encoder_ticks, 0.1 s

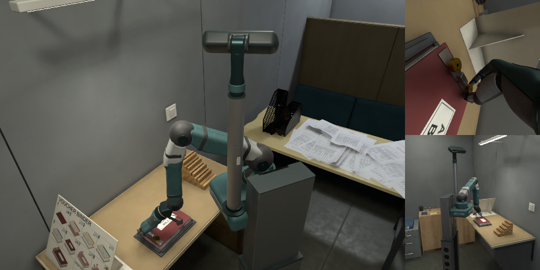R joints -76 57 119 -46 -49, 203 503 65, 53 23 -82, -39 92 1, 11, tips 15 28 125, 15 64 125, 6 44 74. Torso joints 879. Base. Camera -771 536 1188, 79 -28 -54, -36 -93 -4
1186,2700,3402,1526,1488,11,15,28,125,15,64,125,6,44,74,879,0,0,2048

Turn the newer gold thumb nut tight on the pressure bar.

1203,2667,3357,1704,1728,0,16,42,121,17,51,122,6,44,71,879,0,0,2048
